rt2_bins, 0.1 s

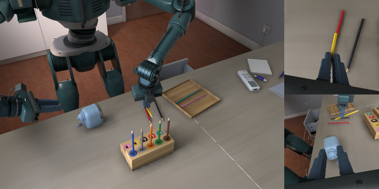R 427 -191 173, -15 90 -42, 99 16 -1, 22. L 447 147 64, -20 7 -98, 15 99 4, 6. Base. Camera 1124 -171 762, -70 31 -65, 40 92 0

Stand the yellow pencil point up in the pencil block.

0 128 128 128 128 128 128 204 134 121 132 126 114 129 255 128 128 128
